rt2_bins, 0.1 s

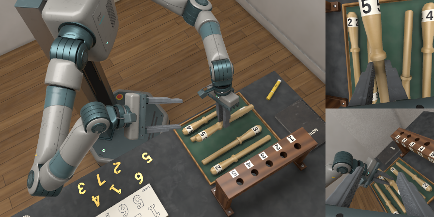R 478 -408 423, 76 43 -49, 3 -78 -63, 70. L 627 -263 136, 12 -27 -96, -71 65 -27, 21. Camera 609 -878 1281, -18 48 -86, 98 18 -10

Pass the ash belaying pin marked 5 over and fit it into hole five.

0 130 130 125 134 129 125 116 125 127 142 119 137 136 255
